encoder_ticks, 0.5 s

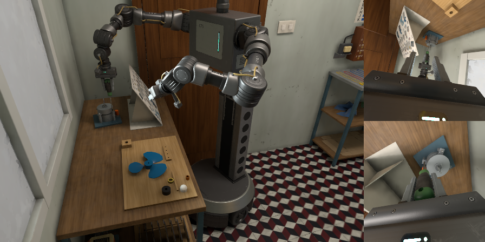R joints 102 32 -120 80 -68 14 -99, 597 -323 228, 0 0 -100, 84 -54 0, 33. L joints 71 42 -63 102 -63 17 61, 530 113 327, 0 -78 -62, 100 0 0, 40. Torso joints 849. Base. Camera 1038 1063 842, -48 -71 -52, -82 57 -2
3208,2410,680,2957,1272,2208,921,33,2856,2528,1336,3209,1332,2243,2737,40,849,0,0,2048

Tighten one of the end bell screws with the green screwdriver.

3173,2420,749,2940,1221,2175,1698,20,2856,2527,1335,3208,1332,2243,2736,40,849,0,0,2048
